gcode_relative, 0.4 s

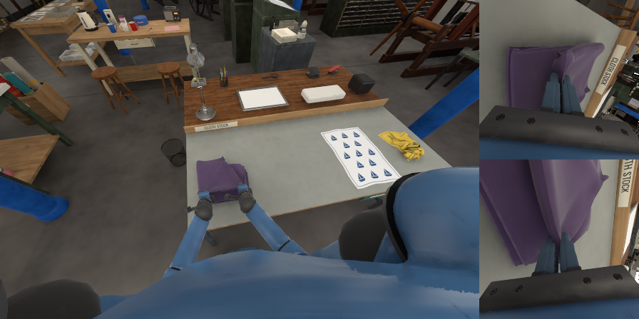R 497 -98 899, 74 1 -67, 67 0 74, 11. L 497 100 901, 74 1 -67, 67 1 74, 7. Base. Head -11 55. Camera 101 -14 1755, 56 -11 -82, -20 -98 0

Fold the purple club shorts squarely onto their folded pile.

T1 G91 G1 X-13.1 Y-0.6 Z-14.5 A-0.2 B-3.1 C-0.1 S6.0
T2 G91 G1 X-13.1 Y-0.5 Z-14.7 A0.1 B-3.0 C0.0 S5.2
